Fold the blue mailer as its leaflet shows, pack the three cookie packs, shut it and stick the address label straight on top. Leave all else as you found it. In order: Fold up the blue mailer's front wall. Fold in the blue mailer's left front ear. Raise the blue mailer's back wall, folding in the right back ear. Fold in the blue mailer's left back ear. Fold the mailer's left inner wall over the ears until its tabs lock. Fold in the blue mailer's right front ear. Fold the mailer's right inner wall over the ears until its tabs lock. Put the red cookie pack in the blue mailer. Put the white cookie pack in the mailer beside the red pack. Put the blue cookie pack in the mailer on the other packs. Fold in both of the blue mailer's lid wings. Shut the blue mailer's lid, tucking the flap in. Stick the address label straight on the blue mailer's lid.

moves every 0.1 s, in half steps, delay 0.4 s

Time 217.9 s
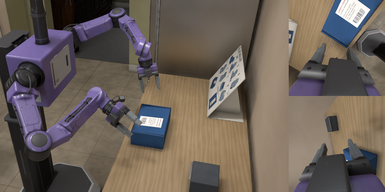C533 R495720524577547458452587510070e407703478 L513716606521597485403518484070e466653690

hold
hold
hold
hold
hold
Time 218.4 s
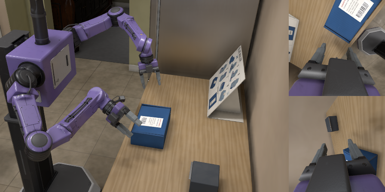C533 R496720524577547458452587510070e407703478 L514715610520597485403518484070e464653692

hold
hold
hold
hold
hold
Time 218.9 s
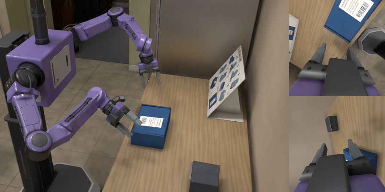C533 R496720524577547458452587510070e407703478 L514715610520597485403518484070e464653692

hold
hold
hold
hold
hold
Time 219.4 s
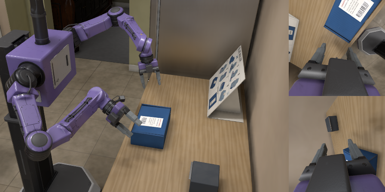C533 R496720524577547458452587510070e407703478 L514715610520597485403518484070e464653692

done
